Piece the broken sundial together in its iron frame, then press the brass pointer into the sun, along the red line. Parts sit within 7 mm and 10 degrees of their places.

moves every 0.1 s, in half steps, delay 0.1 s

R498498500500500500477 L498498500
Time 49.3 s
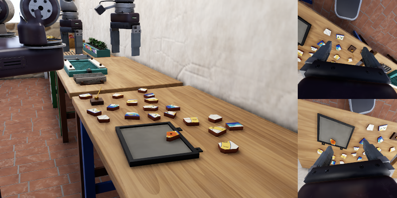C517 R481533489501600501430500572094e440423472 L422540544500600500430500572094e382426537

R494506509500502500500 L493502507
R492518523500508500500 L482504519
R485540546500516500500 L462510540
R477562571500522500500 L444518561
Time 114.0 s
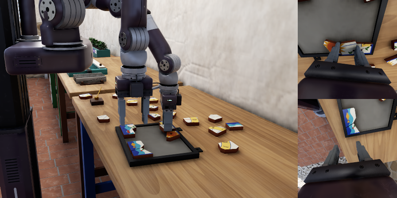C517 R491575435500600500597500525054e483449439 L519600488500600500497500600046e477494515

L502498500
hold
hold
L498498502500500498510
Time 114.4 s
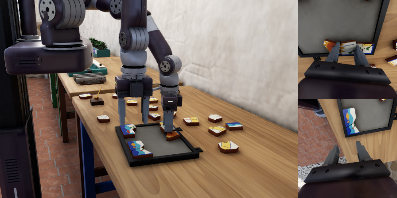C517 R491575435500600500597500525054e483449439 L519600488500600500497500600046e477495515

L498498502500500498503
hold
hold
hold
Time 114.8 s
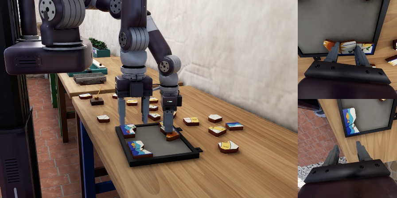C517 R491575435500600500597500525054e483449439 L519600488501600500497500600049e477494515

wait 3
R512500512500496500508 L499488518
R530502528500494500500 L500480543
R556506551500490500500 L502482578
R574508564500486500500 L500490602
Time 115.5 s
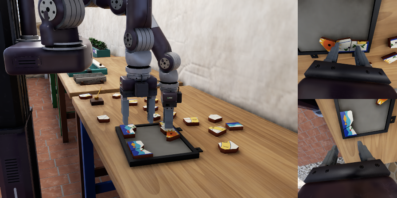C517 R499576442499600500595500531062e490449444 L520598499501600500497500600049e478489519

R568508561500486498500 L499492593
R553504546500490498500 L495490570
R542500536500490498500 L492488557
R538502535500490498500 L490488553
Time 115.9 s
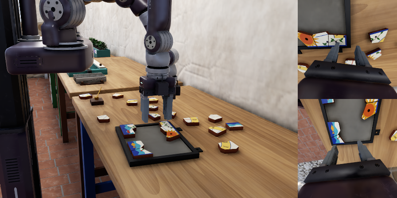C517 R510578452500600500592500539062e500452453 L519596514501600500497500600049e480483528

R547504543500490500500 L491486563
R565506565500486500500 L487482591
R582510586498480502500 L479476618
R584514599498476500500 L468474628
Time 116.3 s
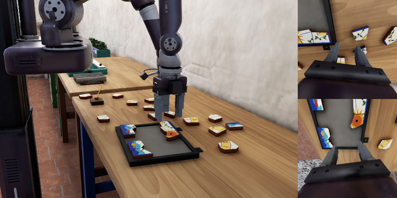C517 R522580464499600500588500548062e504455464 L517593530501600499497501600049e481476539

R576516605500476498500 L461474627
R570516608502474498500 L451474623
R563518609502472498500 L446472618502500502500
R554520616502470498500 L438472617
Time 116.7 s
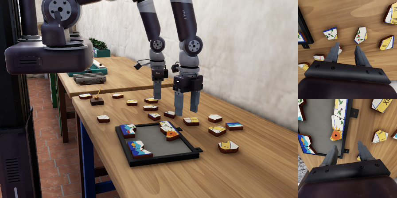C517 R539584489499600500576501565062e508464480 L507587559501600499497501600049e478467556

R541522621502468498500 L433474612
R528522627502466498500 L425474608
R511524628502464498500 L420474605
R489524626502464498500 L413474600
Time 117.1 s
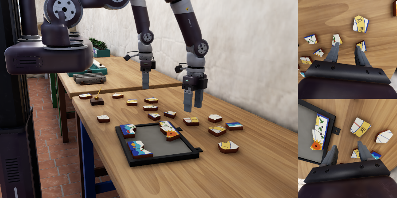C517 R544589512499600499560501580062e507475496 L494583579501600499497501600049e470460573

R469524624502464498500 L408474593
R452524617502466498500 L403476588
R437524611504466499500 L402476582
R423522602504468499500 L408480571
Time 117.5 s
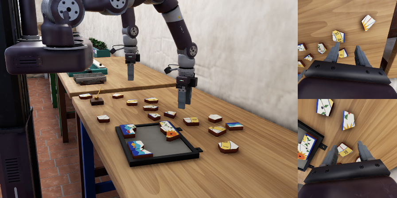C517 R533595540500600500536500593062e500482511 L472577600501600499497501600049e457454587

R412522594502470500500 L421482557
R405520586502470500500 L444486539
R401518577502472500500 L465490522
R405514564502478500500 L484496507
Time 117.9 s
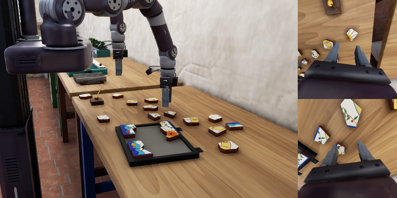C517 R516598556501600500518500598062e489485525 L461575607500600500497500600049e448451594

R418510550502482500500
R441508532502488502500
R464508518502492502500
R482514507
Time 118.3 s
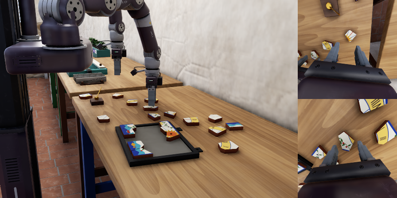C517 R504601564501600500509500600062e481486531 L461575608500600500497500600049e448451594

R494518501
R498516498
R498510498
R498506498
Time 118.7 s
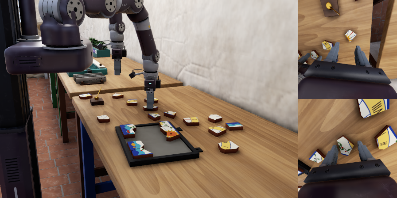C517 R503604564500600500508500600062e481490531 L461575608500600500497500600049e448451594

hold
hold
R498498498
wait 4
R501498496 L499498496
R501498494 L499498494
